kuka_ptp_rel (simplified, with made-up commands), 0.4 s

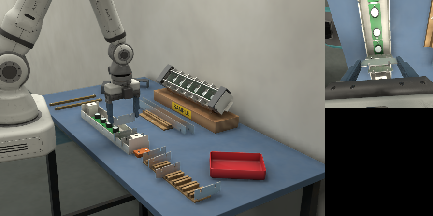R joints -1 23 138 -1 18 -101, 410 6 93, 2 0 -100, 98 21 1, 86. Torso joints 532. Base. Camera 35 -1371 670, 33 87 -36, 94 -35 0

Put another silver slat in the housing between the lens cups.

PTP_REL {A1 -5.76, A2 3.77, A3 0.85, A4 -0.24, A5 -4.65, A6 5.98}
GRIP(75.6)
